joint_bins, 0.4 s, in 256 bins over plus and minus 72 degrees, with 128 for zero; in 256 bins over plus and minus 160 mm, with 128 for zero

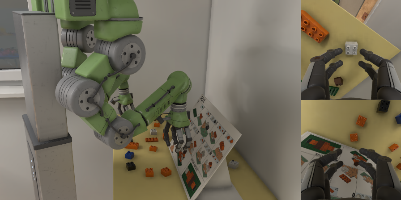R joints -12 -53 78 90 114 155 35, 335 -145 129, 0 0 -100, 0 100 0, 42, tips 18 -29 147, 18 29 147, -18 29 147, -18 -29 147. L joints 37 -24 50 81 48 -125 -76, 385 408 36, 13 2 -99, -12 99 0, 42, tips 18 29 146, 18 -29 147, -18 -29 147, -18 29 147. Torso joints 682. Base. Camera -244 -938 654, 47 82 -33, 87 -50 1

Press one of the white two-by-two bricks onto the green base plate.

128 128 128 128 128 128 128 85 128 128 128 128 128 128 128 128 128 128 128 128 128 129 125 127 125 132 125 41 128 120 128 128 137 128 128 137 128 128 119 128 128 128 128 128
